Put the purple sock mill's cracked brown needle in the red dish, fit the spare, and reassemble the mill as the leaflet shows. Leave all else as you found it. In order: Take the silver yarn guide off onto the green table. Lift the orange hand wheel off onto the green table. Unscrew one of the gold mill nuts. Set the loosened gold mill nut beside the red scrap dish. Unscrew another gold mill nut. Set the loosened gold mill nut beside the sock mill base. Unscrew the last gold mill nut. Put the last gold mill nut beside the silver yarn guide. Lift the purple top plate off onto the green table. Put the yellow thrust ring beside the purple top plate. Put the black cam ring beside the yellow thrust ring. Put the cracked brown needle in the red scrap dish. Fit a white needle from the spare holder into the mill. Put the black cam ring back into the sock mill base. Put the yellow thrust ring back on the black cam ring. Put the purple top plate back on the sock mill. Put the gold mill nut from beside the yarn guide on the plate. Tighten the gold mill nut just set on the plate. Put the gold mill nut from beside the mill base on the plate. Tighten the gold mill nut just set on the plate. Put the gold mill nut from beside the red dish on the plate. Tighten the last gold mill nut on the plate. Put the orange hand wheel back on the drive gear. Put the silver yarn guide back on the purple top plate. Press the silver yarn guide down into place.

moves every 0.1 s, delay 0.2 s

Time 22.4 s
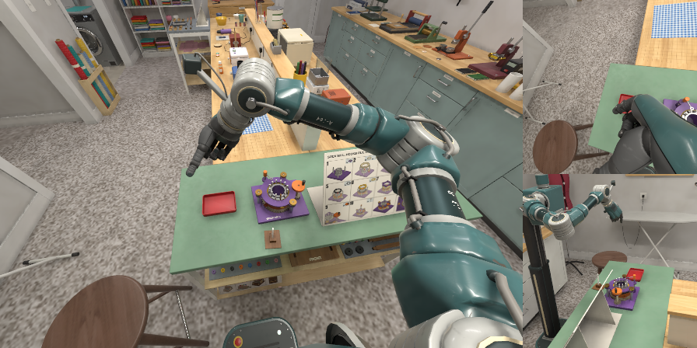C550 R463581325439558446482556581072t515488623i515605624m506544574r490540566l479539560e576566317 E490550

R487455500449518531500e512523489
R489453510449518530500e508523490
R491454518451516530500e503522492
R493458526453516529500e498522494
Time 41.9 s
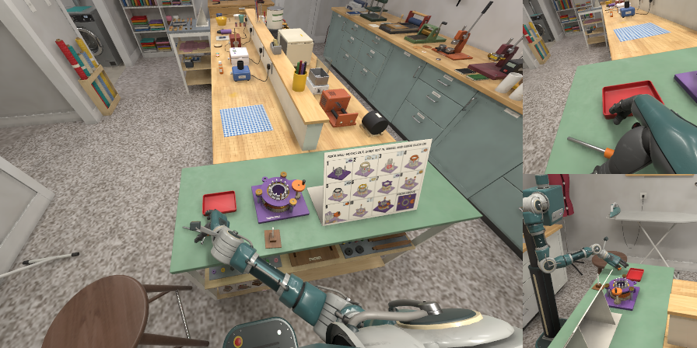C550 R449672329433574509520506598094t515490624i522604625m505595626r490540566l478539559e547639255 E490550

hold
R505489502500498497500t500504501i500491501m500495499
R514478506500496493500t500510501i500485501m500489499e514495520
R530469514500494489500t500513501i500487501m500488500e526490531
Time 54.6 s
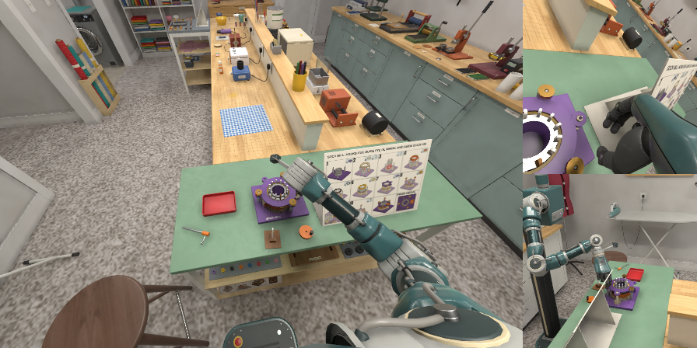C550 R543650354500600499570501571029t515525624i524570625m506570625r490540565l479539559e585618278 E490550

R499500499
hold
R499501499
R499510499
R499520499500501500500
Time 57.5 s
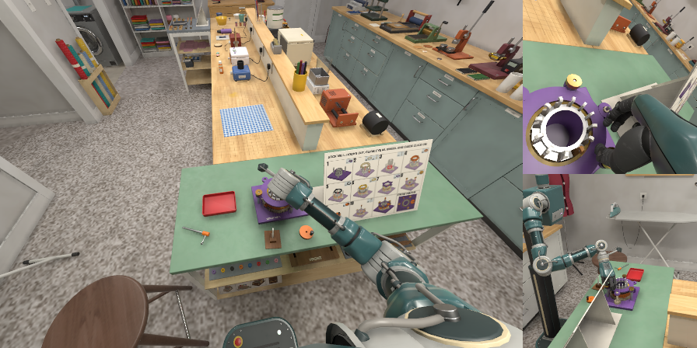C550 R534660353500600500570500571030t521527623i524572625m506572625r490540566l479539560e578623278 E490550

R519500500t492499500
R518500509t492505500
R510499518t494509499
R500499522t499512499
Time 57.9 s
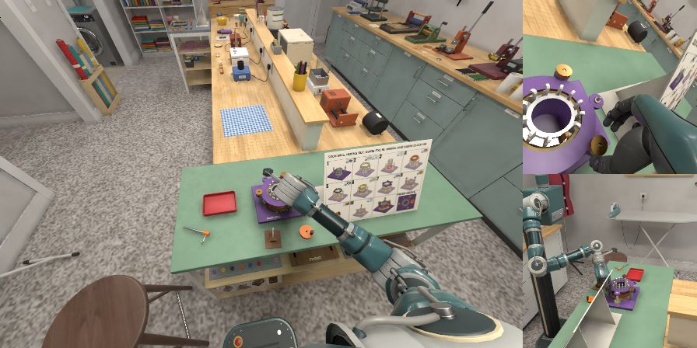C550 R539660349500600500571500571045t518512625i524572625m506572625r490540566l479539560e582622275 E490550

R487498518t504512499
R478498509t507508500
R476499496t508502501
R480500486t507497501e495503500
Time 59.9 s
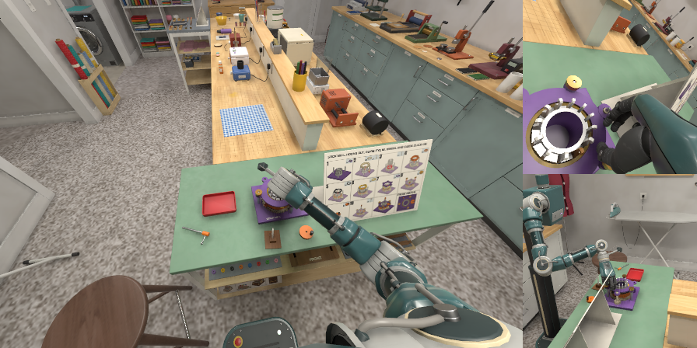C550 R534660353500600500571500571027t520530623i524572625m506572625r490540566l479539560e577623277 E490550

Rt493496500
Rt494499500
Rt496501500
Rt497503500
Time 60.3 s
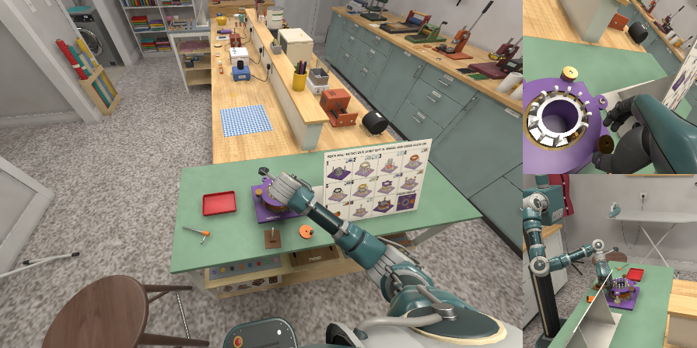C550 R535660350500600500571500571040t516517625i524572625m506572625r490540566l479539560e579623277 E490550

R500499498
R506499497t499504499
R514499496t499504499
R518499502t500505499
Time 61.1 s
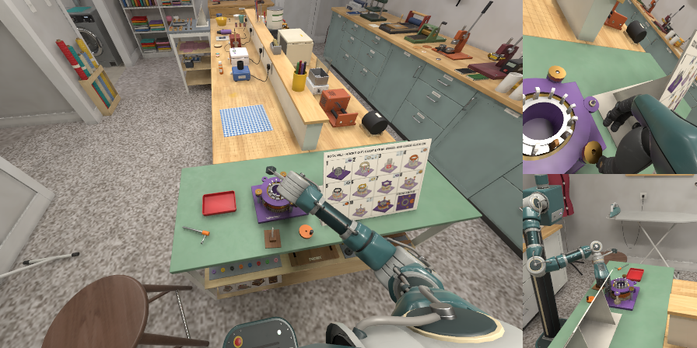C550 R541660353500600500570500571038t510519624i524572625m506572625r490540566l479539560e583621276 E490550

R478499508t507504500
R478499495t505500501
R483500485t503496501
R493500480t500494501
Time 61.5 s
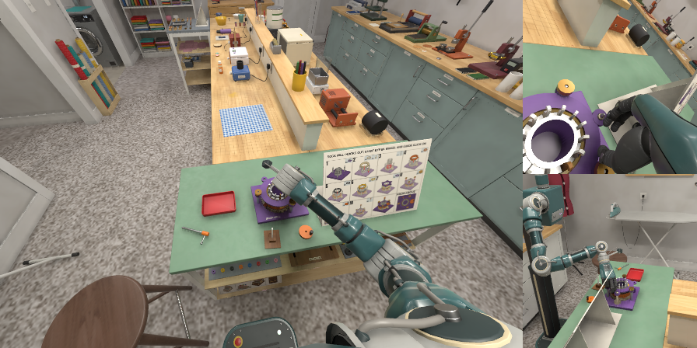C550 R536660357500600500570500571029t515528623i524572625m506572625r490540566l479539560e578622279 E490550

R501500480t498493501
R511499485t495493501e515496491
R517500491t492495500
R520499501t492499500
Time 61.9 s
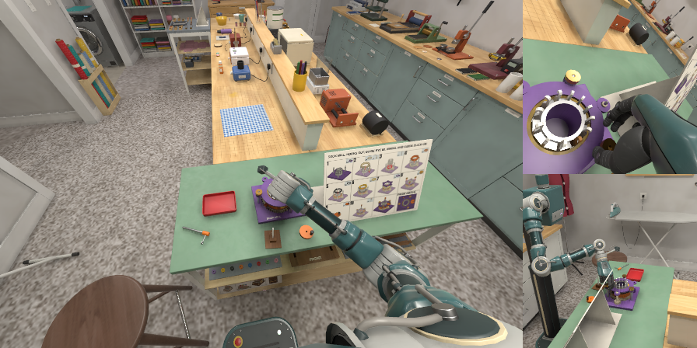C550 R534660350500600500571500571035t521522625i524572625m506572625r490540566l479539560e578623277 E490550

R518499509t493504499
R510499518t496508499
R500499522t500510499
R488499518t504510499
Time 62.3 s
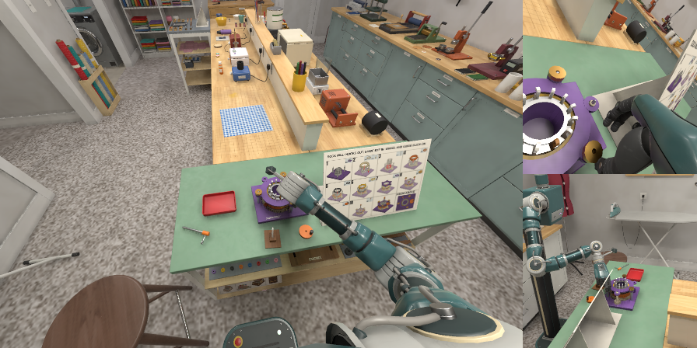C550 R541660351500600500570500571043t510514625i524572625m506572625r490540566l479539560e583622275 E490550

R479498509t509507500
R476499496t510502501
R481500486t508496502
R492500480t504493502
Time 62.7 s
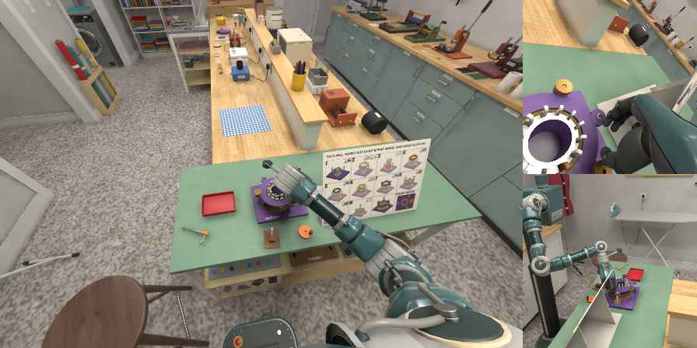C550 R536659357500600500570500571028t512529623i524572625m506572625r490540566l479539560e578621279 E490550

R502499480t501494501
R511500485t498495500
R517500492t496498500e517494493
R519500502t496501500
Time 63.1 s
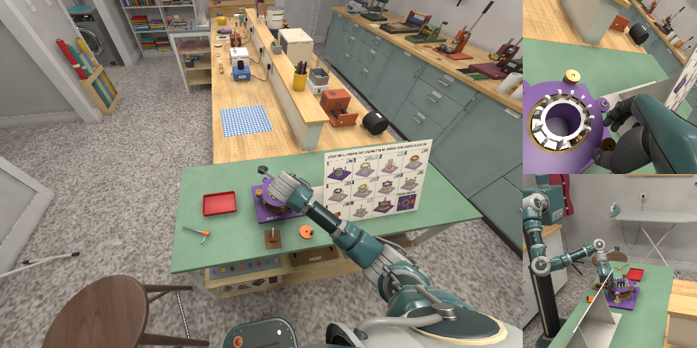C550 R535659350500600500570500571037t520520625i524572625m506572625r490540566l479539560e578623277 E490550

R517499511t497504499
R508499519t500507499
R498499523t503507499
R486499517t505505500
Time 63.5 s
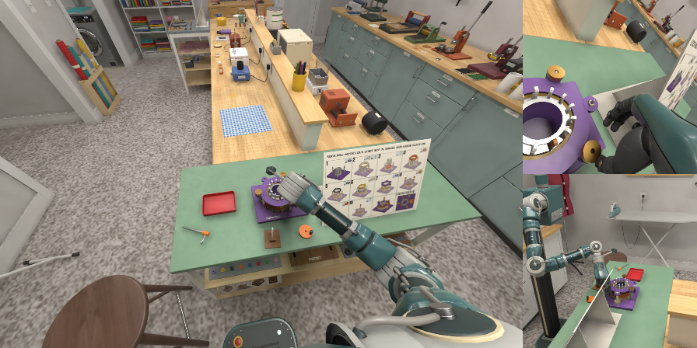C550 R541660351500600499570500571040t512517624i524572625m506572625r490540566l479539560e583621275 E490550

R478499507
R478499495t503499501
R483499486t501497501
R491499478t500497500
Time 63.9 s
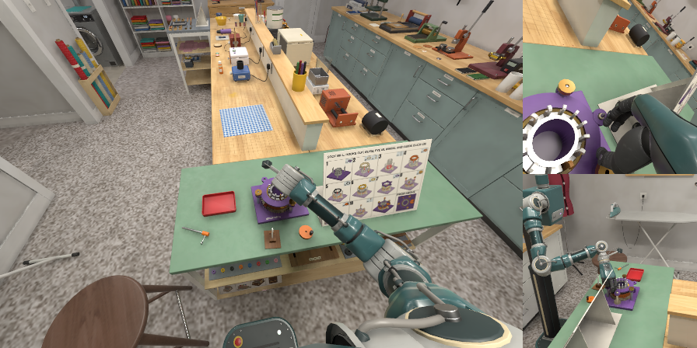C550 R535660356500600500570500571033t516524624i524572625m506572625r490540566l479539560e577622279 E490550

R494500474
R497500481t498498500
hold
Rt499500500
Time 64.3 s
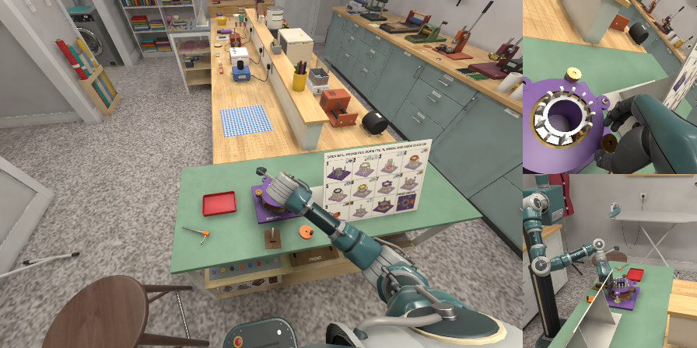C550 R533660348500600500571500571036t516522624i524572625m506572625r490540566l479539560e577624276 E490550

hold
hold
Rt500505500i500496500m500495500
hold
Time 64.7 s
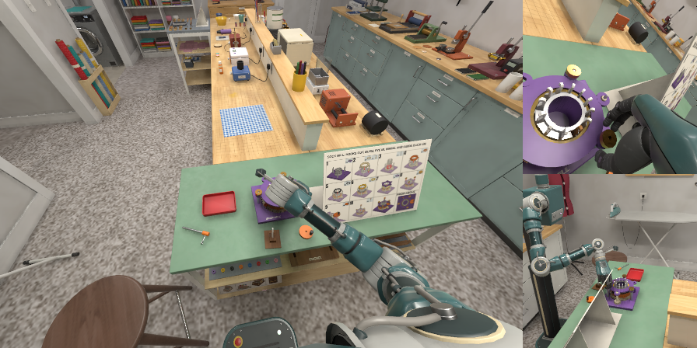C550 R532660348500600500571500571036t515521624i524572625m506572625r490540566l479539560e577624275 E490550

Ri500496500m500495500
Rt500504500i500496500m500495500
Rt500504500i500496500m500495500
Ri500496500
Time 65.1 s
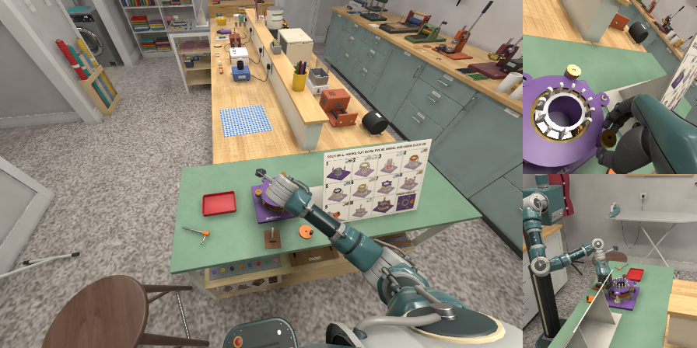C550 R532660348500600500571500571025t515526624i524567625m506567626r490540566l479539560e577624276 E490550

Rt500505499m500497499
Rt501518495i499493498m500491496r500500497l500500498
Rt502528489i498488496m500486493
Rt502526490r500500497l501500497
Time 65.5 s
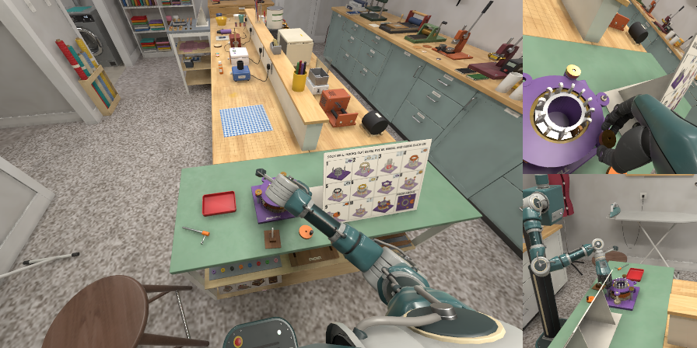C550 R532660348500600500571500571019t516529624i524563625m506565626r490540566l479539559e577624276 E490550

Rt501522492m499486494r500500497e503497503
R499497499t500514496i499493498m499489496r500500497l501501497
R500495499t500513496i499494498r500500497
R500493499t500512497i499495499m500491497r500500497l500500498
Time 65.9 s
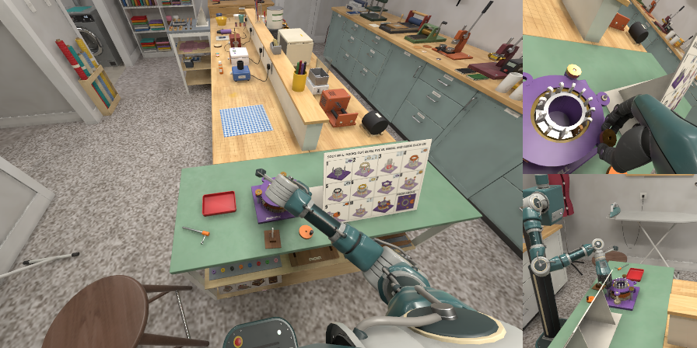C550 R532660348500600500570500571018t516531624i523563625m506565625r490540562l479539556e578624276 E490550

R499493499t499511497i499496499r500501497l500500498
R499494499t499510497m500492498l500500498
R499496499t499510497i500497499m500493498r500501498l500501498
Rt500509498
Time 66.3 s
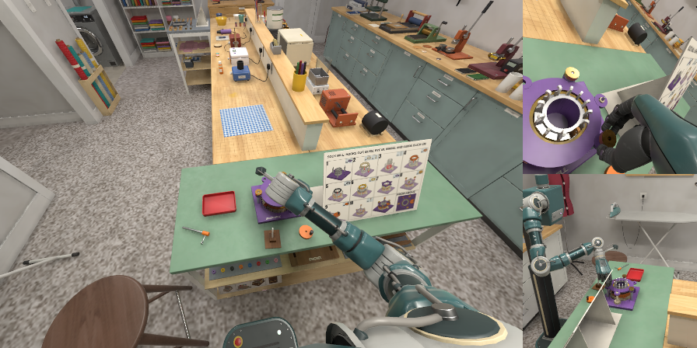C550 R532657348500600500571500571019t516530624i523563625m506564625r490541558l479540553e578623277 E490550

Rt500508498i500498499m500494497r500501499l500501499
Rl500501499
Rm500494498r499501499
R499497499t500510498m500493498r499501499
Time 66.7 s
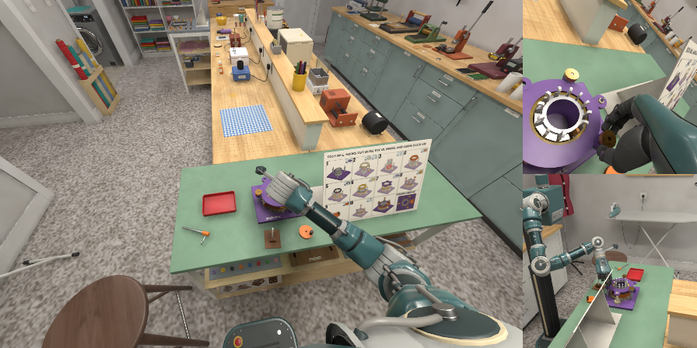C550 R532657348500600500571500571019t515529624i524563625m506564626r490541557l478541552e578623277 E490550

R496488501500497499500t500511497i499497500
R491477505500494499500m500492497
R480472514500490500500
R468474524500487500500t500509498i500497499m500493497
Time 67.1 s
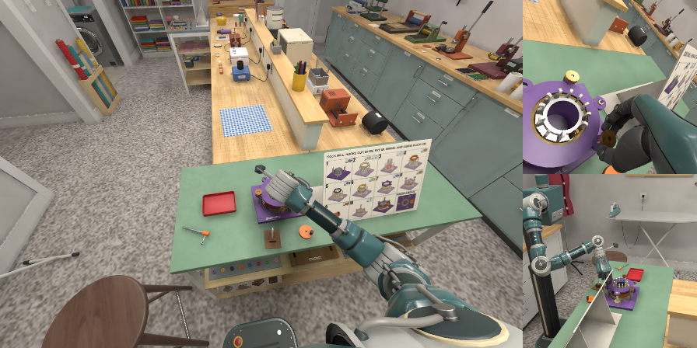C550 R531653349501600500568500574019t516530624i523563625m506565626r490542556l478542551e577622279 E490550

R456485533500485499500t500508498
R449495539500484499500t499507498i500498499m500494498r500501500
R446506541500483499500t500508498e462489530
R446513540500483499500t500509498m500494498e462488527
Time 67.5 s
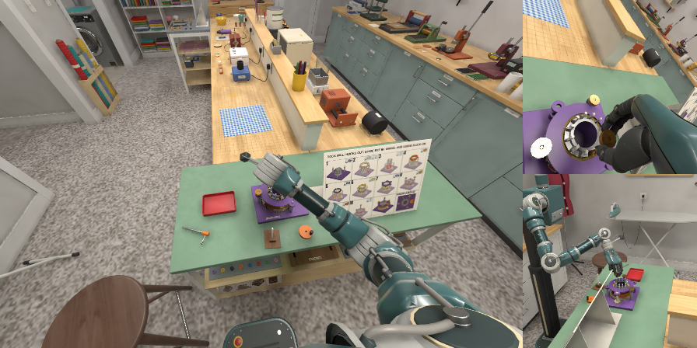C550 R516646362502600499552500585019t515529624i524562625m506564626r490543556l478542551e566619291 E490550

R448521539501484500500t500511497i499497499m500492497
R450527537501485500500t500512497
R454535534501485500500
R459541531501486500500m499492497
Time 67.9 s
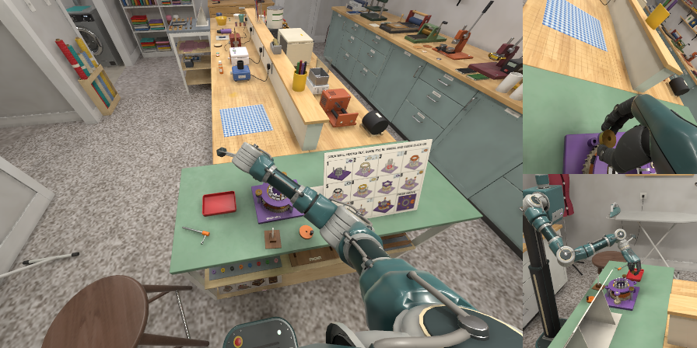C550 R495654378503600499532500595019t515529624i523563625m507564626r490543556l478542551e550614300 E490550

R470548522501490500500
R481549513501493500500
R491542505
R497530501
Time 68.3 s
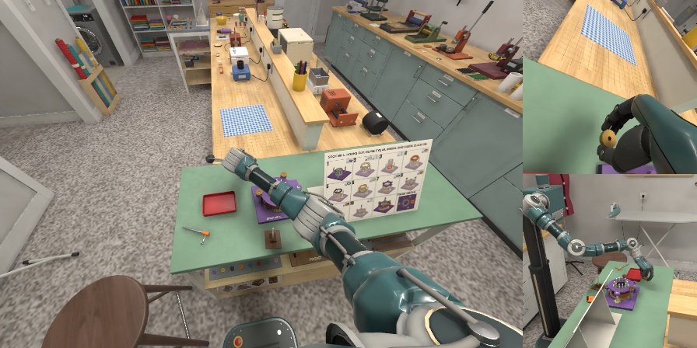C550 R483671388504600499517500599019t515530624i523563625m506565626r490543556l478542551e535611303 E490550

R500517498
hold
Rt500508498i500498500m500493498
hold
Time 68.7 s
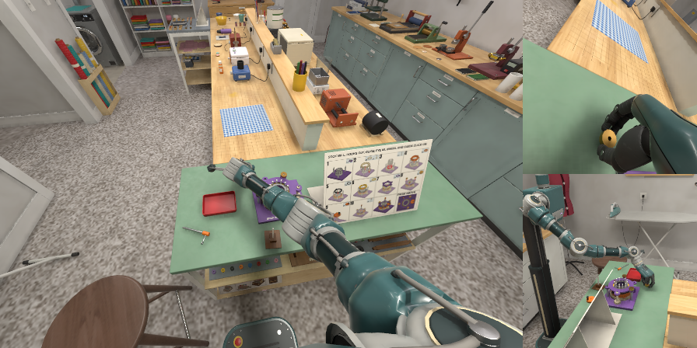C550 R482680389504600500516500599019t515530624i523563625m506565626r490543556l478542551e531612302 E490550

hold
R499500499t500507498i500498499
R499502499t499506498i500499499m500494497
R499503499m500495498r500500501l500500501
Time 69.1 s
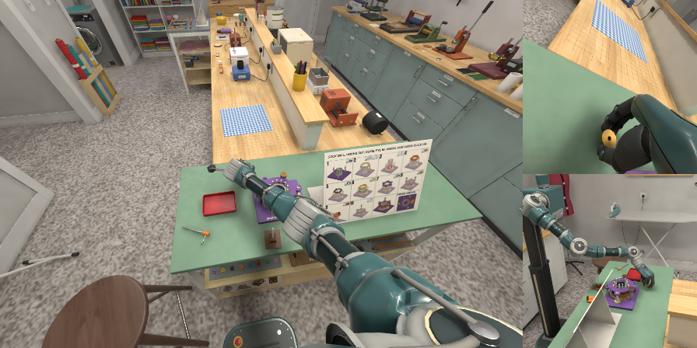C550 R482680389503600500516499599019t516529624i524563625m506565626r490543556l478542551e531612302 E490550

R499504498r500499501
R499503498t500510498i500498500m500493498
R500499498t501515496i499496499m500491496
Rt502516496i499495499m500490496r500501499l501500499
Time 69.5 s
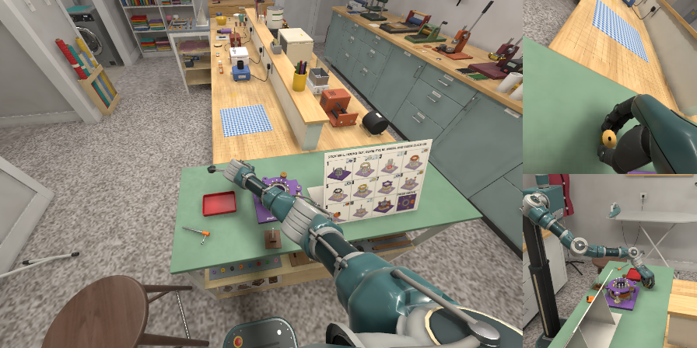C550 R482681389503600500516499599020t515529624i524563625m506565626r490543557l478542552e530612302 E490550

Rt501516495i499494498m499489495
hold
Rr500500499
hold
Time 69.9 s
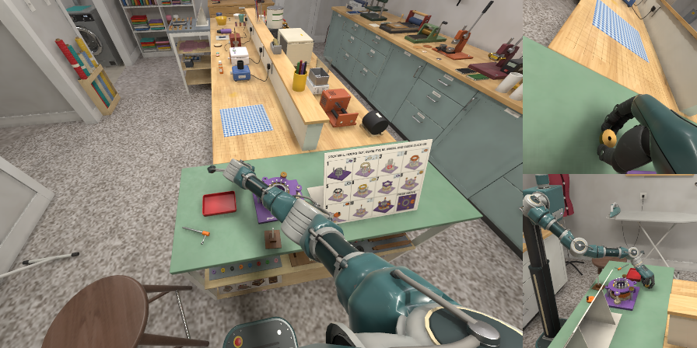C550 R482681389503600500516500599018t516530624i524562625m506564626r490543556l478542551e530612302 E490550

Rt500511497i499497499m500492497
Rt500503499i500499500m500498499
R500498499t500499500i500501500m500501500r500500501
Rt500499500i500501500m500501500
R499495499t500498500i500502500m500502500
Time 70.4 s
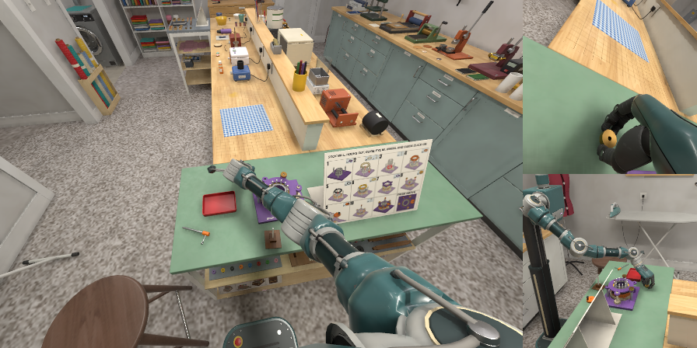C550 R482681389503600500516499599020t516529624i524563625m505565626r490543556l478542551e530612302 E490550

R499488498t500498500i500503500m500502500
R500480498t500494500i500506500m500506500r500499501l500499501
R501472498500498500500i500506500r500498503l500499504
R505465500500496500500i500505500m501504499r500499503l500499503
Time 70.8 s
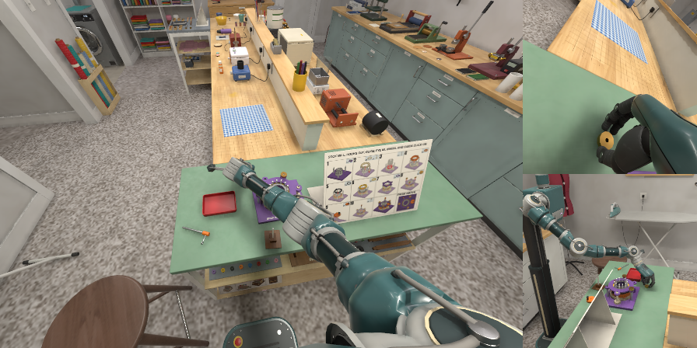C550 R482678389503600500516499599025t515527624i524566625m505567626r490543557l478542551e531612302 E490550

R517460501500491500500r500499507l501499505
R531460503500486501500l500500503
R544462504500482501500r500499505l500500503
R552464505500480501500l500500502e560488502
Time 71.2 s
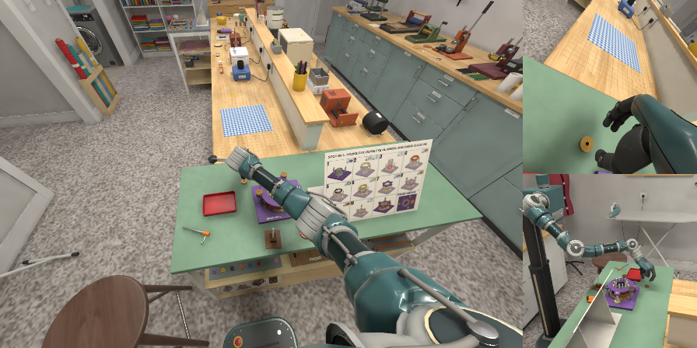C550 R487664389503600500507499600035t515522624i524571625m506572625r490541562l479540556e540612303 E490550

R557469505500480501500e560483501
R557474506499480501500e554481498
R553482505499481500500i500501500l500499501
R545490505500483500500
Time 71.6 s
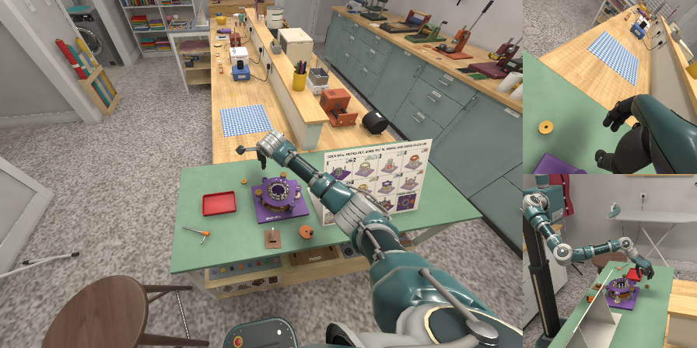C550 R507651391501600501481499598035t515522624i524572625m506572625r490540566l478540558e563608303 E490550

R531502503500487501500
R518509501500492501500
R507508499
R501503499l501500500
